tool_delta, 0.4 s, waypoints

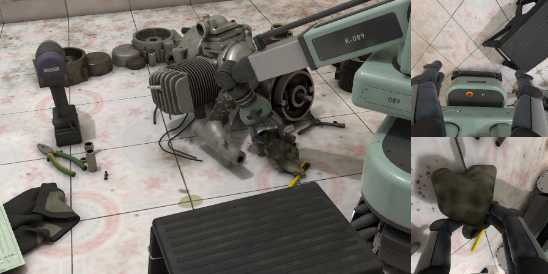R 179 839 1266, 55 83 -6, 83 -55 1, 2, tips 0 -14 143, 12 4 144, -12 6 145. L 338 370 526, 0 100 0, -85 0 53, 126, tips 0 75 145, 12 -74 147, -12 -74 147. Camera 895, -2 54 84, 100 3 0

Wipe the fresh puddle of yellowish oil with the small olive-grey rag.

R496529446500501496498t500522489i500486492m500481491 L500500500
